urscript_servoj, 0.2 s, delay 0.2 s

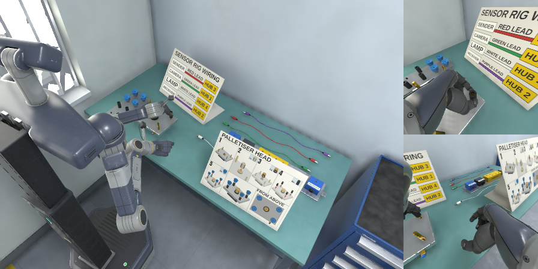R joints -54 -38 26 131 -28 -67 117, 380 -221 113, 56 33 -76, 48 -88 -3, 32, tips 15 14 124, 16 79 125, 6 43 74, -10 40 66, -21 39 60. L joints -45 44 -1 55 -42 -78 113, 586 -122 110, 43 -32 -84, -59 -81 0, 6, tips 16 -31 124, 16 -59 125, 7 -45 62, -10 -43 56, -22 -41 51. Torso joints 661. Base. Camera -296 -754 1176, 59 29 -76, 48 -88 4
servoj([-0.9442, -0.6561, 0.4607, 2.2855, -0.4812, -1.1755, 2.0415]) # right
rq_move(170) # right
set_thumb([0.015, 0.014, 0.124]) # right
set_index([0.016, 0.079, 0.125]) # right
set_middle([0.006, 0.043, 0.074]) # right
set_ring([-0.010, 0.040, 0.066]) # right
set_little([-0.021, 0.039, 0.060]) # right
servoj([-0.7940, 0.7640, -0.0150, 0.9645, -0.7380, -1.3641, 1.9644]) # left
rq_move(239) # left
set_thumb([0.016, -0.031, 0.124]) # left
set_index([0.016, -0.059, 0.125]) # left
set_middle([0.007, -0.045, 0.062]) # left
set_ring([-0.010, -0.043, 0.056]) # left
set_little([-0.022, -0.041, 0.051]) # left
set_torso([0.661])
set_base([0.000, 0.000, 0.0000])

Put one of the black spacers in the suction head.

rq_move(171) # right
set_index([0.015, 0.079, 0.125]) # right
servoj([-0.7924, 0.7514, -0.0173, 0.9326, -0.7433, -1.3319, 1.9954]) # left
rq_move(255) # left
set_thumb([0.016, -0.032, 0.123]) # left
set_index([0.016, -0.058, 0.125]) # left
set_little([-0.021, -0.041, 0.052]) # left
set_base([0.000, 0.000, -0.0001])
